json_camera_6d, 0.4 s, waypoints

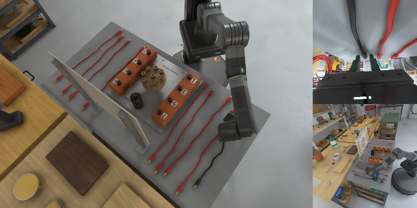R 408 67 991, 56 -18 81, -71 -61 36, 28. Base. Camera 981, -10 -42 -90
{"arm": {"position": [0.408, 0.067, 0.991], "rotation": [-0.430, 0.773, 0.466, -0.708, -0.609, 0.357], "gripper": 0.028}, "base": [0.000, 0.000, 0.000]}

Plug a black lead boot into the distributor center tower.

{"arm": {"position": [0.409, 0.068, 0.994], "rotation": [-0.430, 0.774, 0.466, -0.709, -0.608, 0.356], "gripper": 0.000}, "base": [0.000, 0.000, 0.001]}
